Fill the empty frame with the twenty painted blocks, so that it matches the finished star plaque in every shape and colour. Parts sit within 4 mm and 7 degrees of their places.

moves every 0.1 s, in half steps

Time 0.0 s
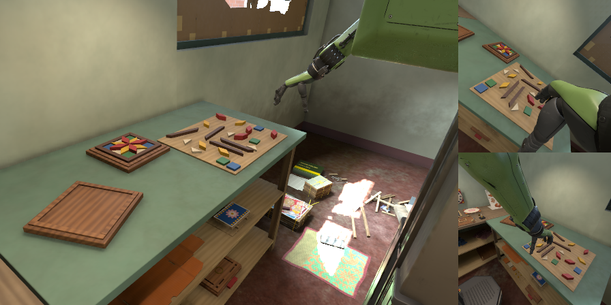C529 R565594515500600500414500551096t515488623i521606624m504606625r487607622e629488488

hold
E491500
E467500
E434500
E400500
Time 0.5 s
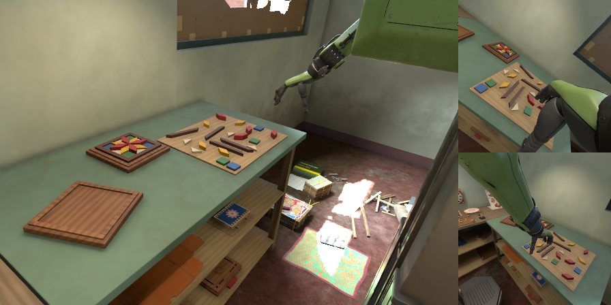C529 R565594515500600500414500551096t515488623i521606624m504606625r487607622e629488488

E375500
E363499
E367499
E387499
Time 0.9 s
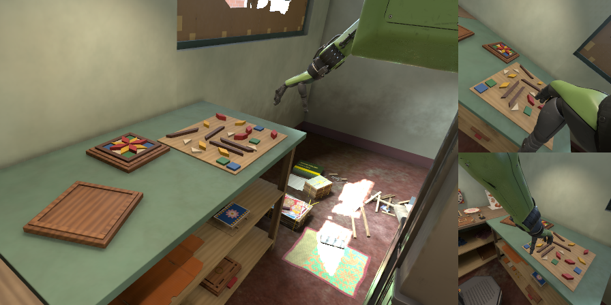C529 R565594515500600500414500551096t515488623i521606624m504606625r487607622e629488488

E420500
hold
hold
hold
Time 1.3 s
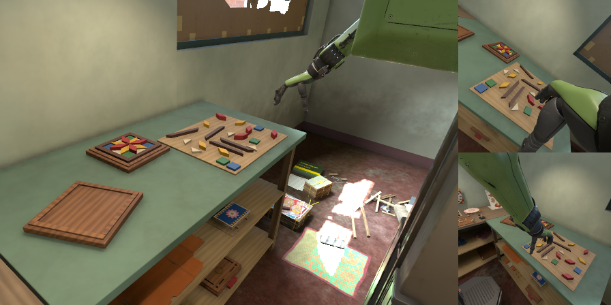C529 R565594515500600500414500551096t515488623i521606624m504606625r487607622e629488488

hold
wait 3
Rm500499500
Ri498500500m500485500r500492501
Ri496500500m500453485r500462496
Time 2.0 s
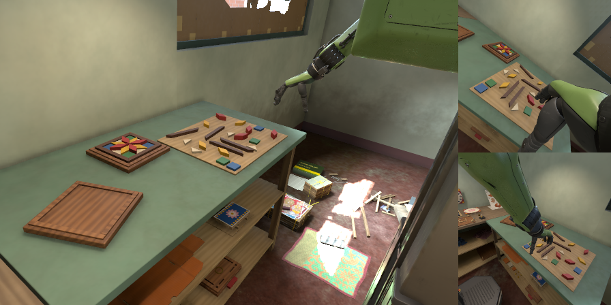C529 R565594515500600500414500551096t515488623i521606624m504602625r487605622e629488488

Ri495500500m501445465r502437471
Rm502458453r502447450
Ri498500500m502482464r503473454
Rm501495483r501495473
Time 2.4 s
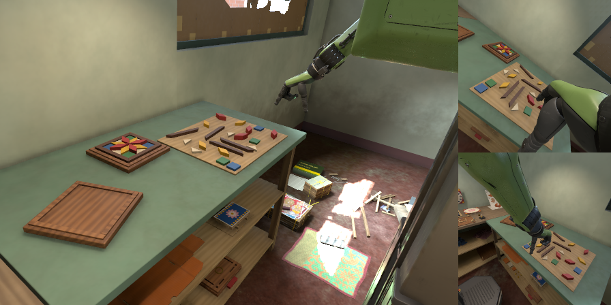C529 R565594515500600500414500551071t515488623i516604624m506545580r490540577e629488488

Rm501499494r500500491
Rr500501495
R514508503498506498500t500508501i500492501
R541524510496518494500t500512501i500489501
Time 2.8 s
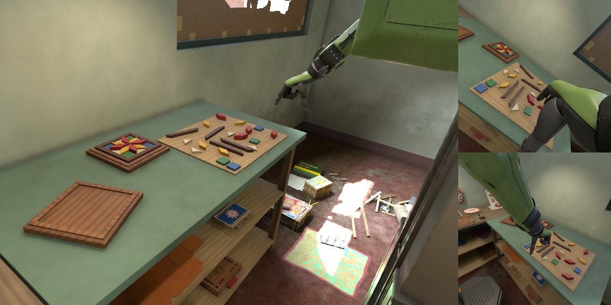C529 R565594515500600500414500551071t515488623i516605624m506544574r490540567e629488488

R575540516496530490500t500513501i500487501
R605550519493542488500t500511497i499487491
R623552520493550488500t500511491i500486486
R631550520496554490500t501513483i501488484
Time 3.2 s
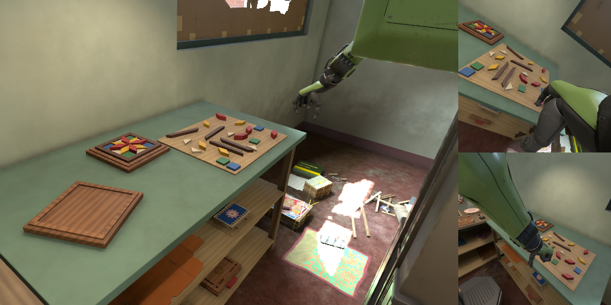C529 R585604519507600494432509573041t515507621i515583617m507544574r490540566e633492486

R631544520498558494500i501490490
R633538516500560496500t500510491i500497496
R637534513502562498500t499504497i500498499
R639530511504562500500t500503499i500498500
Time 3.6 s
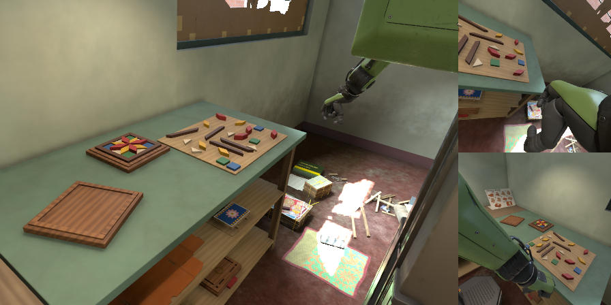C529 R613612523506599490468511594026t516519607i516575608m507544574r490540566e642497479

R641526509506560500500i500497499
R641522507508556500500t500507498i501492497m500500498r500500498
R626518504510548500500t500501499i500498499m499500500r500499500
R604512503510540500500t501506499i501494499m500500498r500500498
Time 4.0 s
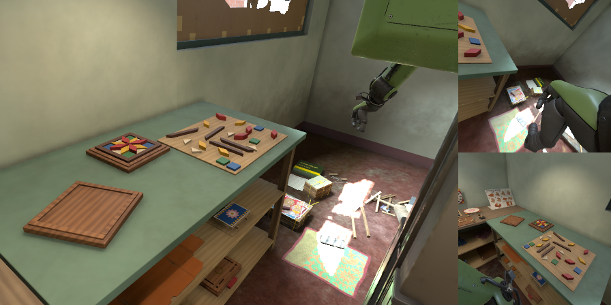C529 R641617525502600494507506600018t516523606i517569606m506544573r490540565e650503470

R570506501506526500500t500498501i499503502m500500501r500500501
R532502500504512500500t500499501
Rm500500502
Ri500502500
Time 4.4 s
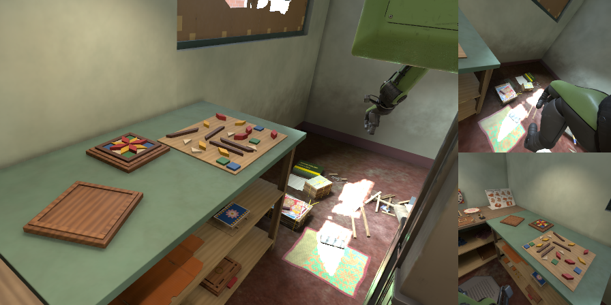C529 R650618525501600496519503598020t516522607i517571608m506543574r490540565e653506467

hold
hold
hold
R500500500500500500500 B500500503
B500500508
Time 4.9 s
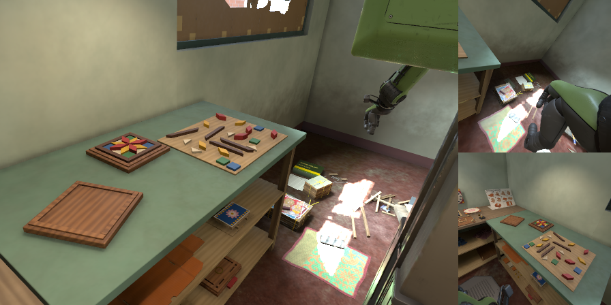C529 R650618525501600497519503598021t516522607i517573608m506544574r490540566e652506467

B500500514
B500500520
B500500525
R498498500 B500500531
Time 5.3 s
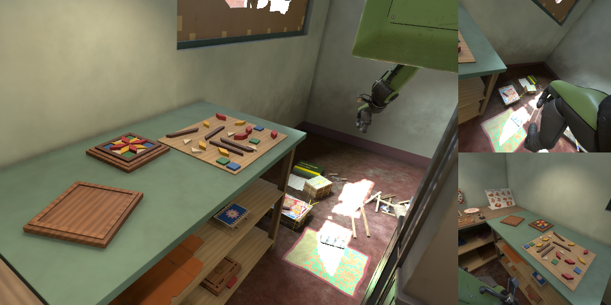C529 R643618528501600497515503599021t516522607i517573608m506544574r490540566e647506470

B500500537
B500500542
B500500547
R498500500 B500500552
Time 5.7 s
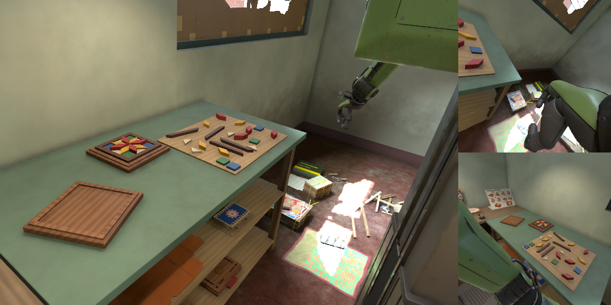C529 R622618534502600497502503600021t516522607i517573608m506544574r490540566e635505477

B500500556
B500500561
R498498498 B500500565
B500500569
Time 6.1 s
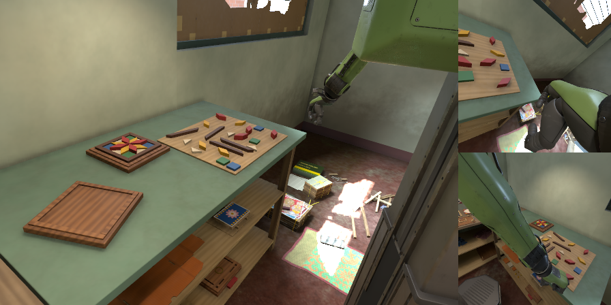C529 R597618538502600497488503599021t516522607i517573608m506544574r490540566e615505484

B500500573
R498500499 B500500576
B500500580
B500500582
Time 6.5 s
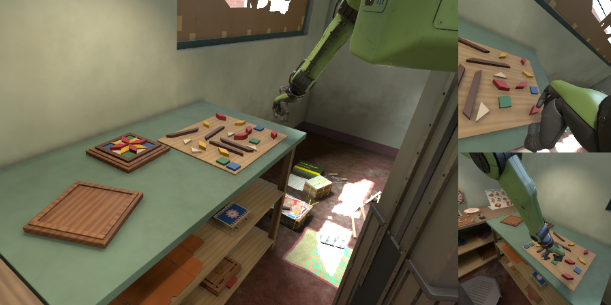C529 R556618535503600498465503593021t516522607i517573608m506544574r490540566e590505488

B500500585
B500500586
B500500589
B500500591
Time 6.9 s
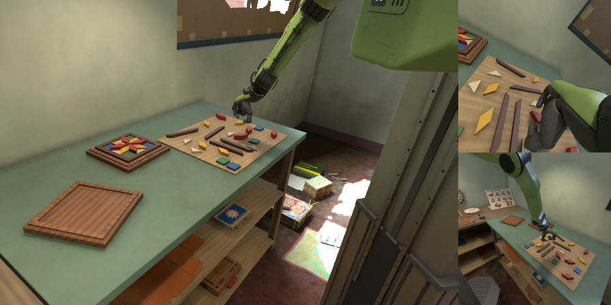C529 R516618524503600499443503582021t516522607i517573608m506544574r490540566e560505485

B500500592
B500500592
B500500592
B500500592
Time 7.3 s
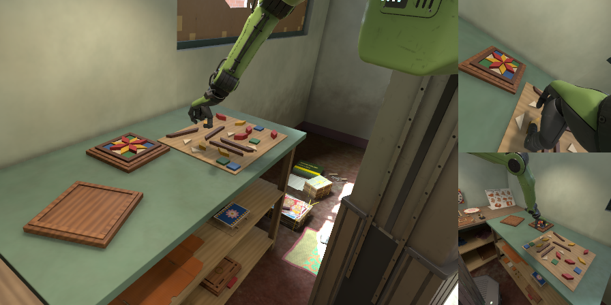C529 R478618501504600499424503564021t516522607i517573608m506544574r490540566e530505475

B500500592
B500500590
B500500590
B500500588
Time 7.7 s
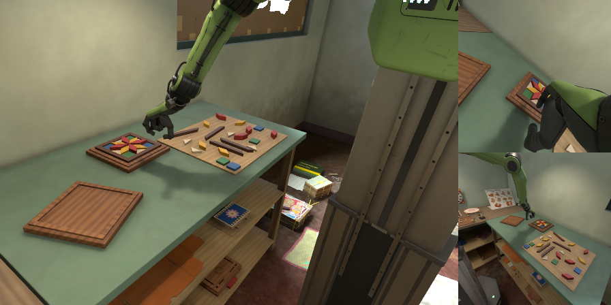C529 R447618469504600500410503543021t516522607i517573608m506544574r490540566e504505458

B500500586
B500500583
B500500580
B500500577
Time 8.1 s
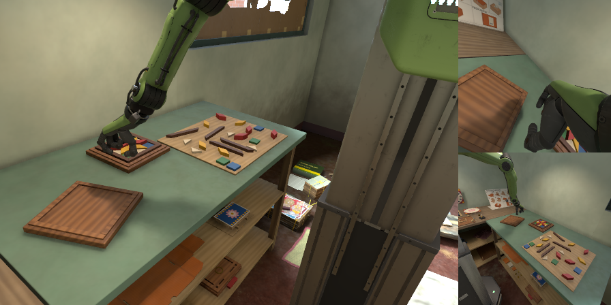C529 R427618433504600501402503520021t516522607i517573608m506544574r490540566e485505436

B500500575
B500500570
B500500567
B500500562
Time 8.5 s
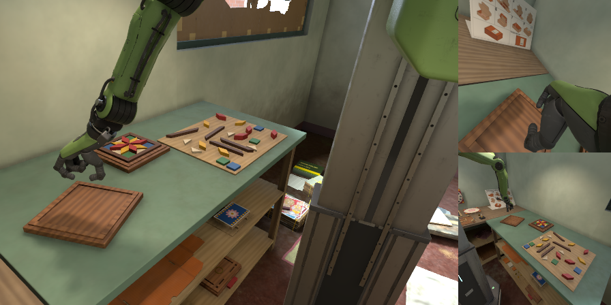C529 R417618400503600502400503500021t516522607i517573608m506544574r490540566e473505414

B500500558
B500500553
R500500502 B500500549
B500500544
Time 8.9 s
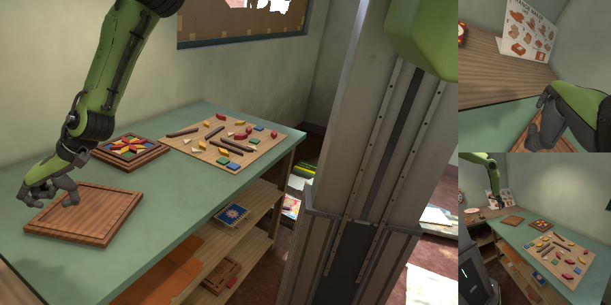C529 R414618373503600502401503484021t516522607i517573608m506544574r490540566e467505396

B500500538
B500500532
B500500526
B500500521
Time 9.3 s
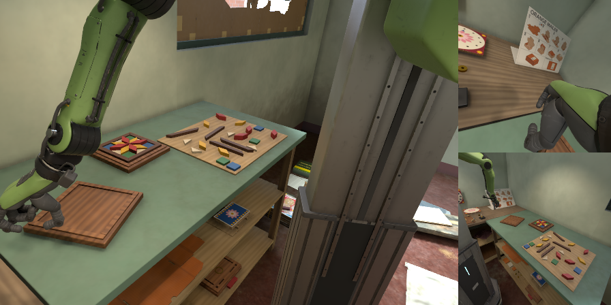C529 R414618357503600503403503475021t516522607i517573608m506544574r490540566e465505385

B500500516
R501500503 B500500510
B499500504
B492500501
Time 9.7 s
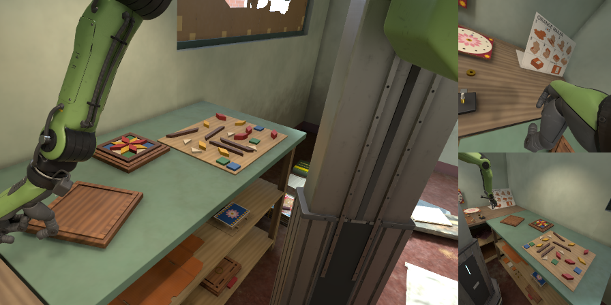C529 R414618352502600503404503472021t516522607i517573608m506544574r490540566e464505381

B478500500
B462500500
B449500500
B442500500
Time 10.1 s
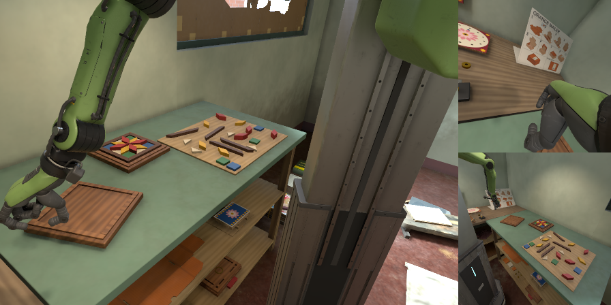C529 R415618364503600503404503471021t516522607i517573608m506544574r490540566e465505394

B440500500
B442500500
B450500501
B464500501
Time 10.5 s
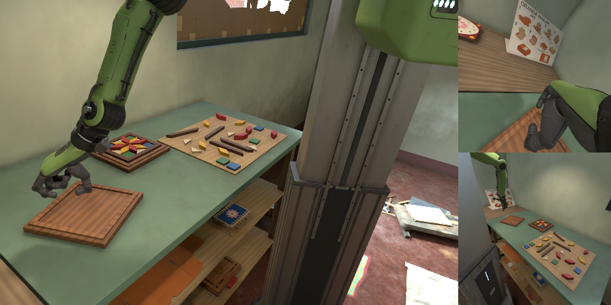C529 R416618389503600503404503471021t516522607i517573608m506544574r490540566e466505418

B480500500
B494500497
R500500491 B500500490
B501500479
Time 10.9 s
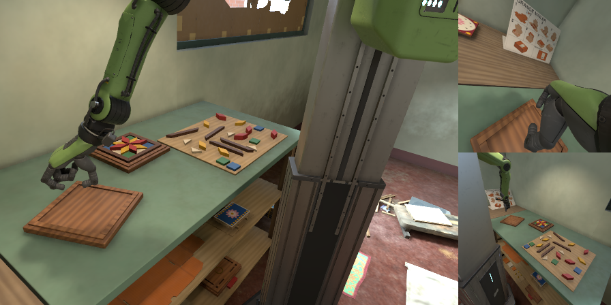C529 R416618395503600503404503472021t516522607i517573608m506544574r490540566e467506424

B500500467
R500500511 B500500455
B500500445
R501500504 B500500437
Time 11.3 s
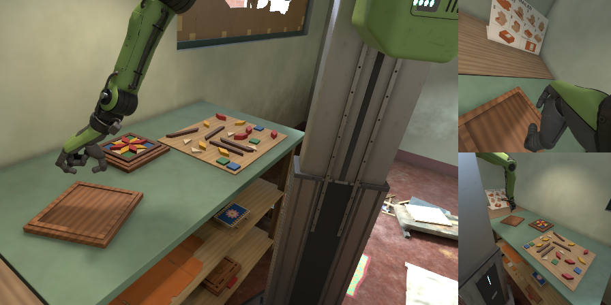C529 R416618416503600503401503484021t516522607i517573608m506544574r490540566e469506438

B500500431
B500500425
B500500420
B500500417
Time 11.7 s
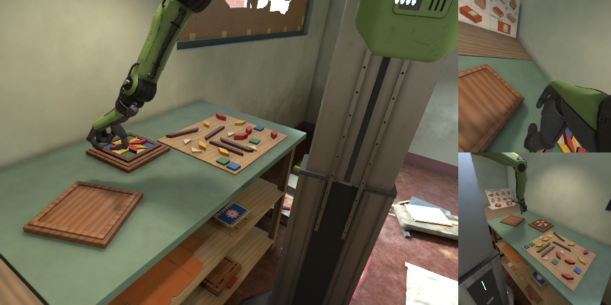C529 R421618450504600502400503505021t516522607i517573608m506544574r490540566e478505461

B500500415
B500500415
B500500418
B500500422
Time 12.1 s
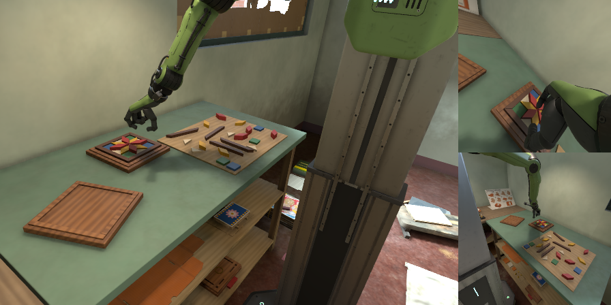C529 R435618489504600501404503528021t516522607i517573608m506544574r490540566e494506486

B500500427
B500500433
B500500442
B500500451
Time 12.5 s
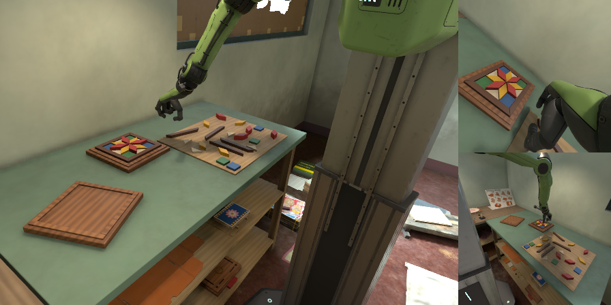C529 R452618514504600500410503544021t516522607i517573608m506544574r490540566e510506502

B500500462
R499498496 B500500472
B500500484
R498498496
